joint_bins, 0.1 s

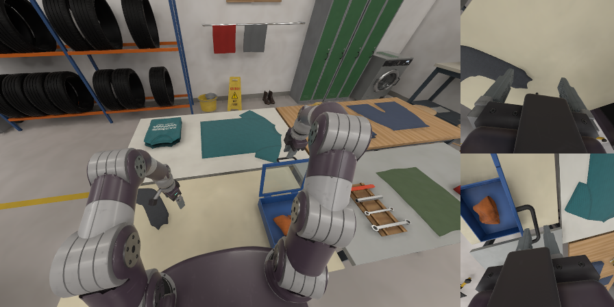R joints 26 22 12 84 4 54 -117, 482 -380 1130, 14 0 -99, 99 -3 14, 27. L joints 1 22 43 87 0 29 -46, 442 193 936, 1 0 -100, -72 -70 -1, 94. Torso joints 770. Base. Camera 22 -15 1648, 69 -12 -71, -18 -98 0

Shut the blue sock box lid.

128 128 129 129 128 127 128 65 128 128 128 128 128 128 128 255 128 128 128 128
